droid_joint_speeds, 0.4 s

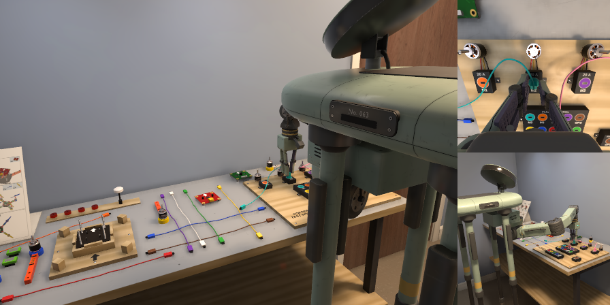R joints 73 101 -80 107 -78 95 -145, 680 -149 64, 3 0 -100, -1 -100 0, 19. Torso joints 592. Base. Camera -332 513 539, 88 -35 -31, -38 -92 -5

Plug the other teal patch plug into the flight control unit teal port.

[-0.04, 0.21, 0.22, -0.06, 0.25, 0.15, 0.28, 0.84, 0.000, 0.000, 0.000, 0.000]
